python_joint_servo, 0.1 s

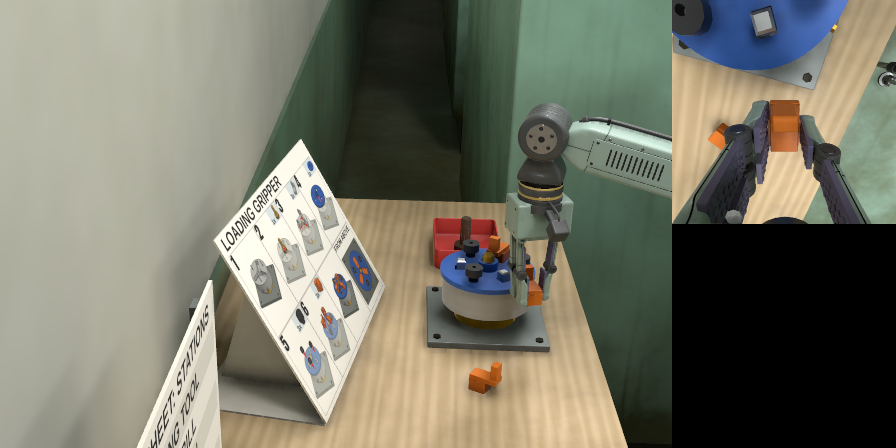R joints -108 111 74 101 -114 -101 59, 507 368 980, 0 0 -100, -84 -54 0, 25. Torso joints 586. Base. Camera 289 1679 1656, 34 -85 -40, -93 -38 0
arm.servo_j([-1.880, 1.943, 1.289, 1.756, -1.997, -1.762, 1.026])
arm.gripper.move(0.025)
torso.move(0.586)
base.move(0.000, 0.000, 0.000)

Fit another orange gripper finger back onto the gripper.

arm.servo_j([-1.781, 1.947, 1.230, 1.729, -2.013, -1.824, 0.788])
arm.gripper.move(0.016)
